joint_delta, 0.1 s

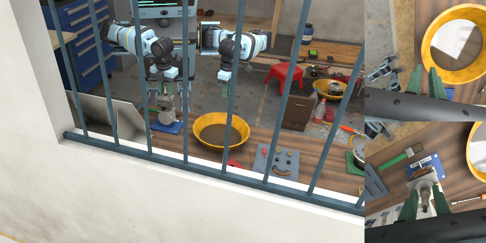R joints 151 0 -109 61 -55 88 87, 569 20 185, -3 3 -100, 52 86 1, 29. L joints 141 46 -91 88 102 -101 -76, 562 283 170, 1 0 -100, 87 -50 1, 16. Torso joints 305. Base. Camera 1671 90 846, -80 0 -60, 1 100 -1

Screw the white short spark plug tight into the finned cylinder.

R475503544490461528219500 B500500500
